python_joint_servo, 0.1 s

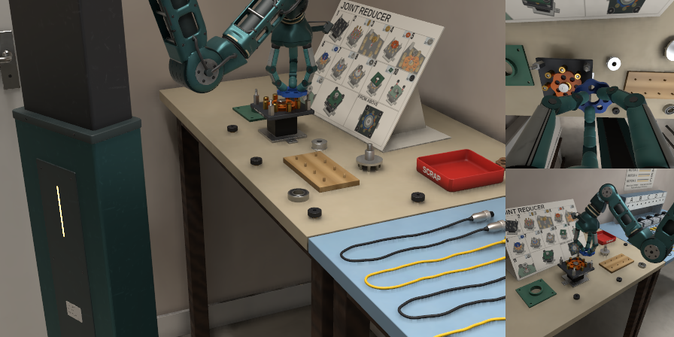R joints 17 9 120 30 -100 142, 436 -55 988, -1 -1 -100, -83 -56 1, 19, tips 0 -11 151, 19 11 152, -19 11 152. Torso joints 779. Base. Camera -900 -1110 1477, 69 61 -38, 65 -76 -3
arm.servo_j([0.302, 0.156, 2.095, 0.530, -1.749, 2.471])
arm.gripper.move(0.019)
arm.move_thumb(0.000, -0.011, 0.151)
arm.move_index(0.019, 0.011, 0.152)
arm.move_middle(-0.019, 0.011, 0.152)
torso.move(0.779)
base.move(0.000, 0.000, 0.000)

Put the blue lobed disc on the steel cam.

arm.servo_j([0.180, 0.178, 2.053, 0.489, -1.692, 2.516])
arm.gripper.move(0.005)
arm.move_thumb(0.000, -0.002, 0.146)
arm.move_index(0.004, 0.002, 0.145)
arm.move_middle(-0.005, 0.003, 0.145)
base.move(0.000, 0.000, -0.001)
